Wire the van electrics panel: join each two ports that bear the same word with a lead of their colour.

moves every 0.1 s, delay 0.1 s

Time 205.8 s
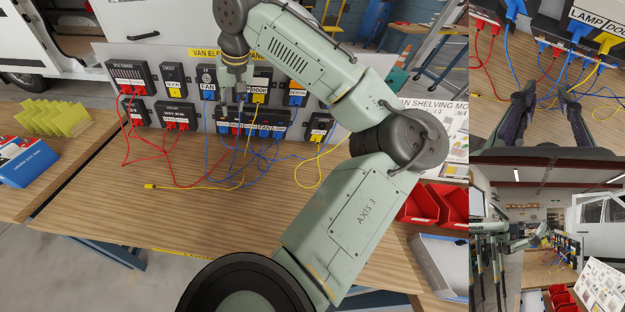C546 R498570371494596526597499525036e569550308 E508546

R447521478499473501500e486514520
R448520478499472501500e483515522
R450520479499472501500e481515522
R450520479500473500500
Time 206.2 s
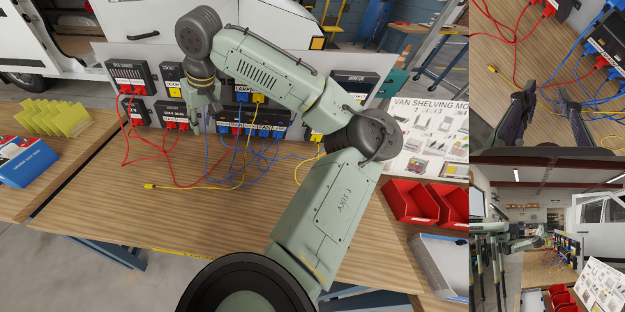C546 R478578363485597522582500557036e563556317 E508546

R450520479500473500500
R449520479499473501500
R449520479499475501500e468511522
R449521479500476500500e466508520
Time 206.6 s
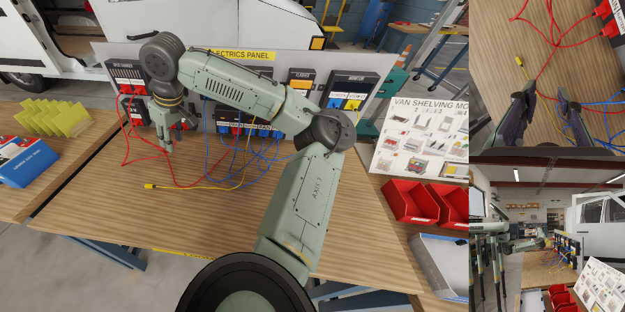C546 R453588352477597512547500588036e551562327 E508546

R451525480500478500500e465513519
R456531482500480501500e468517516
R467538486500483501500
R480541491500487501500
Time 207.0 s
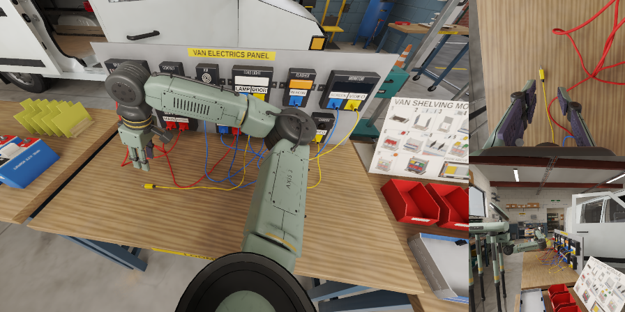C546 R434599344475597505520500598036e535567335 E508546

R491535497500492501500
R497527499500496501500
R500514500
R501504500500500500500
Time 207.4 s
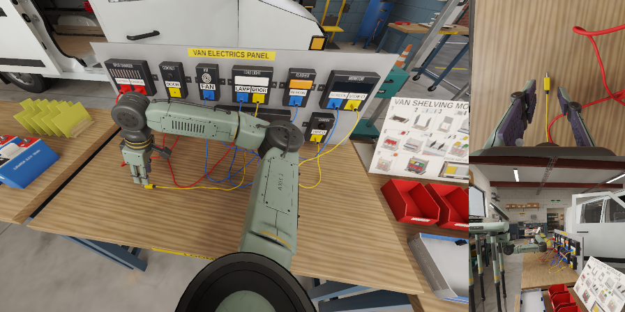C546 R428615342474597501505500600036e532576337 E508546

hold
hold
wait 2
R500507500500500500491e503500501
R500516500
